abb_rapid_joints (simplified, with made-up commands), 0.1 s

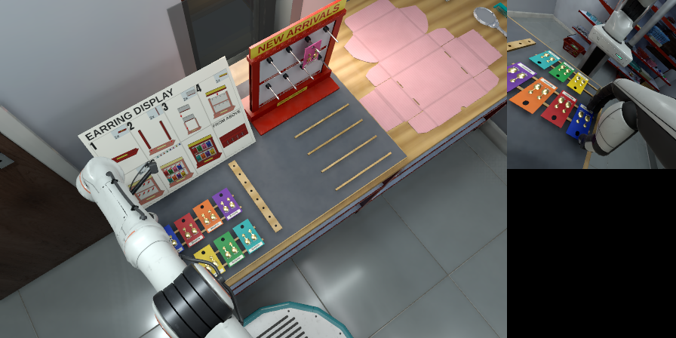R joints -9 56 66 -34 117 148, 602 88 36, 0 0 -100, -100 -1 0, 64, tips 21 25 177, 33 108 178, 9 112 178, -14 60 80, -31 59 73. Torso joints 573. Base. Camera 309 -17 1096, 30 -20 -93, -56 -83 0
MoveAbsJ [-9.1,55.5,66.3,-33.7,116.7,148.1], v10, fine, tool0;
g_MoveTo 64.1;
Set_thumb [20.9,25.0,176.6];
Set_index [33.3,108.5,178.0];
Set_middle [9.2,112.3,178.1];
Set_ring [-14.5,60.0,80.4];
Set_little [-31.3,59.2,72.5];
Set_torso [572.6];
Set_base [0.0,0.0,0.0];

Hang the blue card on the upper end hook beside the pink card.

MoveAbsJ [-9.0,55.1,66.4,-34.0,117.2,147.8], v20, fine, tool0;
g_MoveTo 49.2;
Set_thumb [22.1,37.9,174.7];
Set_index [33.1,105.1,177.6];
Set_middle [9.2,105.1,176.8];
Set_ring [-14.4,61.7,79.6];
Set_little [-30.5,58.9,73.1];
Set_base [0.0,-0.2,0.0];
